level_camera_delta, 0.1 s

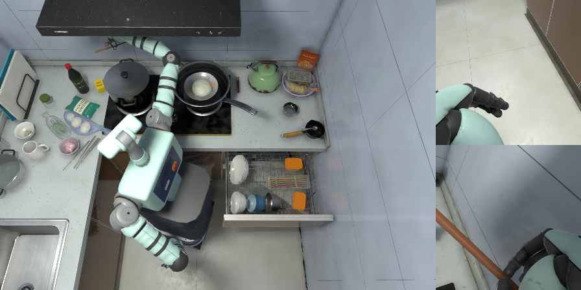R -573 1236 1173, -19 98 -8, -55 -4 84, 0, tips 15 31 90, 16 47 92, 5 37 56. L -318 1812 129, -56 78 28, -16 -43 89, 81, tips 13 10 103, 18 -89 104, 3 -89 105. Base. Camera 2390, 0 91 42, 100 0 0

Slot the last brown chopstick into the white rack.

R500501502t500502499i500498499m500500500 L500499501 B499507487
